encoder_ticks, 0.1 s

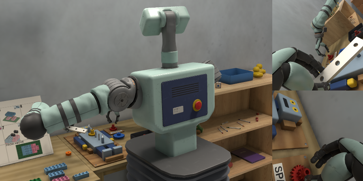R joints 61 32 -61 71 65 -52 35, 603 -70 59, 4 3 -100, 85 53 5, 23, tips 13 21 104, 20 56 105, 5 57 105. L joints 13 77 -22 110 139 -46 -54, 417 272 162, 19 -37 -91, -41 81 -42, 17, tips 13 -25 104, 20 -54 105, 6 -54 105. Torso joints 303. Base. Camera -1023 862 754, 80 -54 -27, -56 -83 -2
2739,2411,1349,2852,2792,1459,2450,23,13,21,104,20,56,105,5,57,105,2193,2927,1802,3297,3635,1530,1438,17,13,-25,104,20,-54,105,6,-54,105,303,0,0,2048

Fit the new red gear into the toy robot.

2728,2399,1345,2830,2777,1483,2436,22,13,22,104,20,56,105,5,57,105,2192,2927,1802,3298,3634,1531,1437,2,14,-43,98,19,-46,103,5,-45,102,303,0,0,2048
